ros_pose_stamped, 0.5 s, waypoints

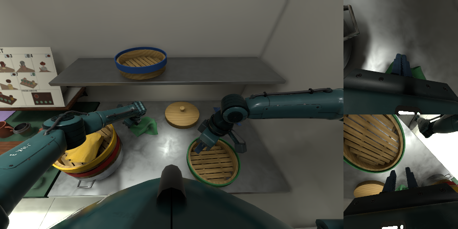R 355 -108 182, 1 26 -97, -77 62 16, 27. L 608 258 17, 25 48 -84, 89 -46 1, 3. Base. Head 0 46. Camera 109 0 611, 70 0 -72, 0 -100 0
right_pose: {position: {x: 0.3549, y: -0.1083, z: 0.1817}, orientation: {x: -0.423, y: 0.897, z: 0.117, w: 0.060}}
right_gripper: {position: 0.0268}
left_pose: {position: {x: 0.6083, y: 0.2578, z: 0.0168}, orientation: {x: -0.820, y: -0.499, z: -0.243, w: 0.144}}
left_gripper: {position: 0.0030}
base: {forward: 0.0000, left: 0.0000, turn_left: 0.000}
head: {pan: -0.001, tilt: 0.800}

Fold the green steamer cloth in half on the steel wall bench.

right_pose: {position: {x: 0.3552, y: -0.1081, z: 0.1816}, orientation: {x: -0.423, y: 0.897, z: 0.117, w: 0.060}}
left_pose: {position: {x: 0.5889, y: 0.2288, z: 0.0439}, orientation: {x: -0.818, y: -0.502, z: -0.242, w: 0.145}}
left_gripper: {position: 0.0041}
base: {forward: 0.0001, left: 0.0000, turn_left: 0.000}
head: {pan: 0.002, tilt: 0.798}
